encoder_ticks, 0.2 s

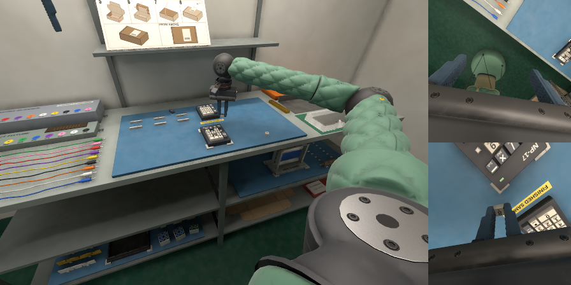R joints 77 78 -69 108 89 -98 -99, 674 -560 74, 0 0 -100, 78 62 0, 17. L joints 125 26 -88 98 -57 101 -104, 640 -26 437, 0 0 -100, 0 -100 0, 110. Torso joints 489. Base. Camera 127 -60 463, 62 -51 -60, -64 -77 0
2924,2936,1258,3274,3063,933,918,17,3468,2338,1048,3158,1404,3202,867,110,489,0,0,2048

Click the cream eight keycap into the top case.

2914,2929,1266,3341,3071,933,804,12,3468,2338,1048,3157,1404,3202,867,110,488,0,0,2048
